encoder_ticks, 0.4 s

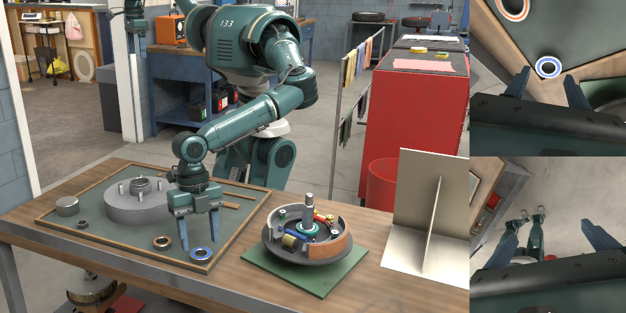R joints -4 123 21 131 -55 80 -135, 302 -286 1188, 0 0 -100, 0 -100 0, 110. L joints 66 66 -82 67 -104 73 -90, 474 553 915, 1 18 -98, -100 9 1, 59. Torso joints 487. Base. Camera 810 1270 1444, -47 -79 -39, -86 51 0
2006,3447,2289,3535,1426,2961,511,110,2803,2796,1112,2815,859,2884,1020,59,487,0,0,2048

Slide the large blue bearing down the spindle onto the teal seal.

2005,3447,2290,3534,1426,2961,511,110,2791,2789,1110,2804,859,2868,1020,59,487,0,0,2048
